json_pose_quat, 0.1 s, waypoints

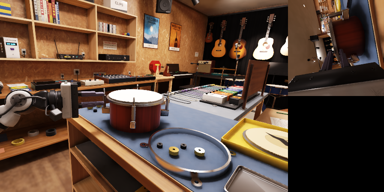R 753 107 117, 93 -36 -2, -2 0 -100, 22. Base. Camera 481 -368 263, 70 67 -24, 70 -71 5
{"arm": {"position": [0.753, 0.107, 0.117], "rotation": [0.396, -0.406, 0.587, -0.578], "gripper": 0.022}, "base": [0.000, 0.000, 0.000]}

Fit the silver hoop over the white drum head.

{"arm": {"position": [0.748, 0.106, 0.120], "rotation": [0.373, -0.430, 0.614, -0.547]}}
